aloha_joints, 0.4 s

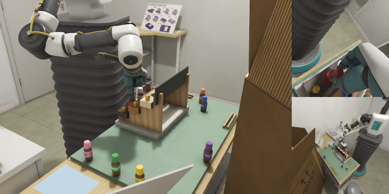R joints -7 42 112 80 -96 -83, 290 -299 119, 1 0 -100, -22 98 0, 5, tips 15 33 124, 15 62 125, 7 45 63, -10 42 56, -22 41 51. Torso joints 450. Base. Camera 586 -1083 513, -27 86 -43, 96 29 0
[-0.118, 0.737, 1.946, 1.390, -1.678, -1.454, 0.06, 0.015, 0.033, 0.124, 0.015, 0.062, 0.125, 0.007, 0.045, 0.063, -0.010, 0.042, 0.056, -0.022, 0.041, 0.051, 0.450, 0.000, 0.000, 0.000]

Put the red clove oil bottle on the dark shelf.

[-0.117, 0.731, 1.942, 1.383, -1.680, -1.459, 0.13, 0.015, 0.027, 0.125, 0.015, 0.068, 0.125, 0.007, 0.045, 0.063, -0.010, 0.042, 0.056, -0.021, 0.041, 0.051, 0.450, 0.000, 0.000, 0.000]
